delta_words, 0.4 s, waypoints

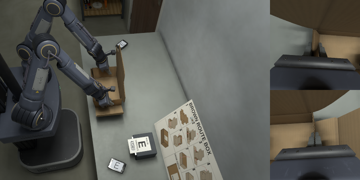R -10 1132 631, 49 87 10, 20 0 -98, 3. L -38 1126 865, 39 92 4, 16 -3 -99, 23. Base. Camera 1177, 10 84 54, 99 -12 0

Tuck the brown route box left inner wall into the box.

R down 1 away 1 tipaway 0 open 1 L left 2 down 23 away 3 tipaway 1 tipleft 1 close 12 B500500500
